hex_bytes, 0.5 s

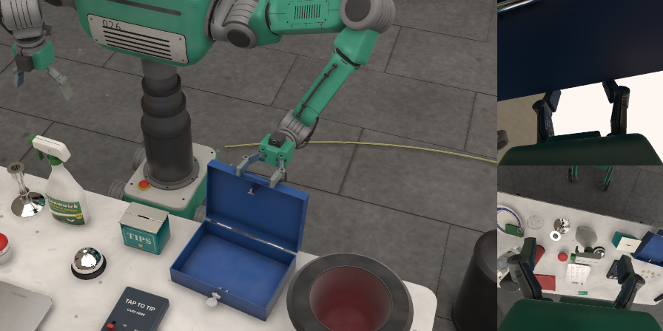R -478 977 1228, 0 100 0, 93 0 -36, 116. L 15 1092 1064, -44 -13 -89, 89 0 -45, 68. Base. Camera 1325, 0 71 71, 100 0 0

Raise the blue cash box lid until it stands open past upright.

8008008008008008000008037FF76D7EE7427F37EE800800800
